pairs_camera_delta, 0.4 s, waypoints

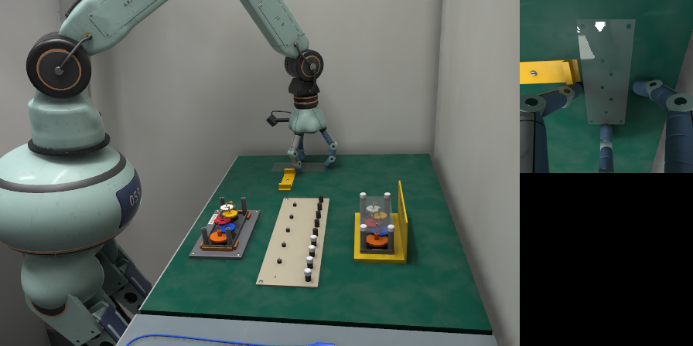R 128 -27 1243, 10 92 38, 68 -34 65, 75, tips 0 -44 147, 42 22 147, -39 22 147. Base. Camera 475, -8 -92 -38

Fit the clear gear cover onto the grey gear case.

position x=-55 y=+1 z=+15 rotation rx=+0.0 ry=-0.2 rz=+0.8 grip=+2 thumb thumb_x=+0 thumb_y=-6 thumb_z=+0 index index_x=-2 index_y=+1 index_z=+0 middle middle_x=+1 middle_y=+0 middle_z=+0 | base forward=+0 left=+0 turn_left=+0.0
